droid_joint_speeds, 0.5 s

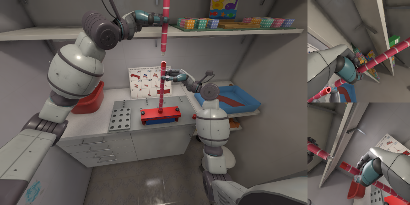R joints 24 13 10 123 67 -63 60, 634 -143 1275, 18 98 1, 98 -18 -1, 19, tips 22 38 153, 31 77 155, 6 78 154. L joints 69 25 -37 117 50 -50 110, 639 -123 1521, 0 -100 0, -100 0 1, 19, tips 22 -39 153, 29 -78 154, 6 -78 154. Torso joints 564. Base. Head -8 42. Camera 116 -11 1551, 74 -10 -67, -14 -99 0

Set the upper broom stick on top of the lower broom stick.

[0.00, 0.00, 0.00, 0.00, 0.00, 0.00, 0.00, 0.97, 0.000, 0.000, 0.000, 0.000, 0.000, 0.000, 0.000, 0.000, 0.000, -0.07, 0.00, 0.00, 0.02, -0.05, 0.05, -0.01, 0.97, -0.002, 0.000, 0.002, 0.000, 0.000, 0.000, 0.000, 0.000, 0.000, 0.000, 0.000, 0.000, 0.000, 0.00, 0.00]
